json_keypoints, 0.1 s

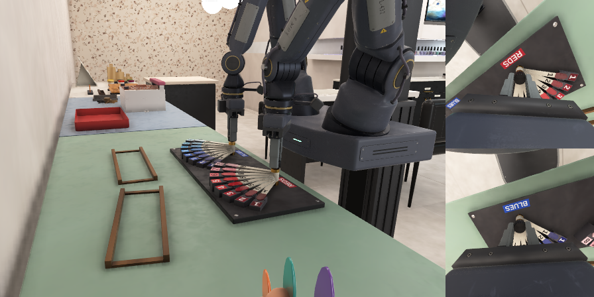R 290 -134 73, 0 0 -100, 18 98 0, 24. L 288 135 73, 0 0 -100, 65 76 0, 24. Base. Camera 701 832 330, -35 -90 -27, -93 36 1
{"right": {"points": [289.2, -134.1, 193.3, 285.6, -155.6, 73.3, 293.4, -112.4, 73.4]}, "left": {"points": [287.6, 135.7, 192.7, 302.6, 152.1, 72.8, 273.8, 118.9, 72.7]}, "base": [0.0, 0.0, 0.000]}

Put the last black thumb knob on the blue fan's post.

{"right": {"points": [289.1, -134.4, 192.9, 273.7, -158.5, 73.1, 303.0, -110.9, 72.8]}, "left": {"points": [287.4, 136.0, 191.2, 313.2, 147.2, 71.2, 262.4, 123.9, 71.1]}, "base": [-0.1, -0.1, 0.000]}
